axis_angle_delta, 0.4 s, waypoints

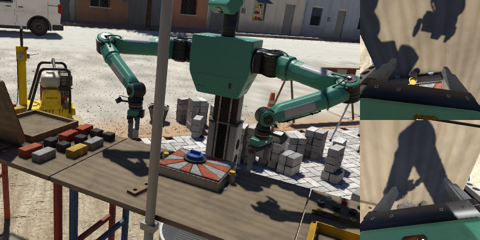R 443 -290 140, 0 0 -100, -95 -30 0, 110. L 443 331 142, 0 0 -100, 95 -30 0, 110. Base. Camera 1891 610 748, -87 -39 -30, -44 89 9

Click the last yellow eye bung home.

done
